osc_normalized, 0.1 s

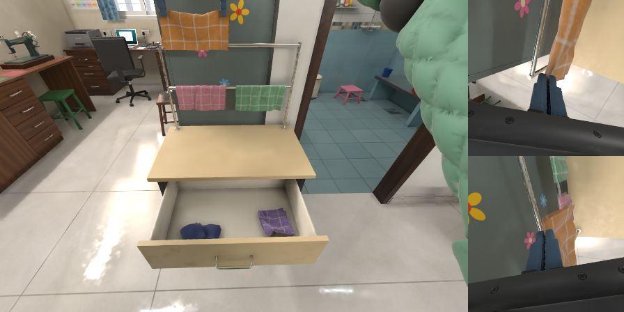R 987 40 1328, 44 1 -90, -90 -2 -44, 2. L 981 249 1328, 44 2 -90, -90 -3 -44, 2. Base. Head 0 39. Camera 150 3 1362, 77 0 -64, 0 -100 0

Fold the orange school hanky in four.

[-0.036, -0.035, -0.070, 0.000, 0.000, 0.000, 1.00, -0.035, -0.030, -0.071, 0.000, 0.000, 0.000, 0.98, 0.000, 0.000, 0.000, 0.000, 0.000]
